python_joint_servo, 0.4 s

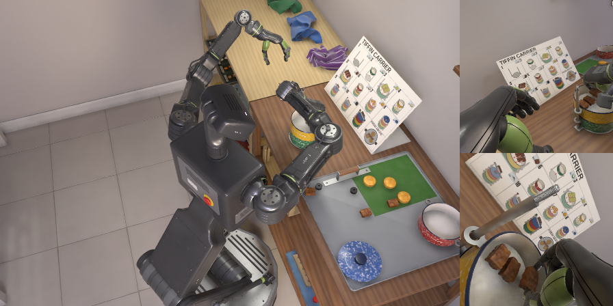R joints 94 -3 -99 73 56 -107 89, 540 0 935, -5 -36 -93, 92 -39 9, 20, tips 15 23 125, 15 71 126, 7 45 64, -10 42 58, -22 41 52. L joints 76 41 -33 58 97 -90 -19, 587 280 1069, -14 -44 -89, -77 62 -18, 60, tips 15 -9 125, 21 -85 125, 4 -84 125, -12 -85 122, -27 -87 109. Torso joints 368. Base. Camera -470 -662 2286, 38 47 -80, 74 -67 -4
right.servo_j([1.649, -0.055, -1.721, 1.282, 0.984, -1.862, 1.554])
right.gripper.move(0.020)
right.move_thumb(0.015, 0.023, 0.125)
right.move_index(0.015, 0.071, 0.126)
right.move_middle(0.007, 0.045, 0.064)
right.move_ring(-0.010, 0.042, 0.058)
right.move_little(-0.022, 0.041, 0.052)
left.servo_j([1.318, 0.723, -0.584, 1.012, 1.696, -1.573, -0.336])
left.gripper.move(0.060)
left.move_thumb(0.015, -0.009, 0.125)
left.move_index(0.021, -0.085, 0.125)
left.move_middle(0.004, -0.084, 0.125)
left.move_ring(-0.012, -0.085, 0.122)
left.move_little(-0.027, -0.087, 0.109)
torso.move(0.368)
base.move(0.000, 0.000, 0.000)

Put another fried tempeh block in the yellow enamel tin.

right.servo_j([1.597, -0.033, -1.738, 1.301, 0.940, -1.840, 1.577])
right.gripper.move(0.005)
right.move_thumb(0.016, 0.028, 0.123)
right.move_index(0.016, 0.066, 0.124)
right.move_ring(-0.010, 0.043, 0.057)
right.move_little(-0.021, 0.041, 0.053)
left.servo_j([1.319, 0.724, -0.583, 1.012, 1.697, -1.574, -0.336])
left.move_thumb(0.015, -0.009, 0.124)
left.move_middle(0.004, -0.085, 0.125)
left.move_ring(-0.012, -0.086, 0.122)
left.move_little(-0.027, -0.086, 0.109)
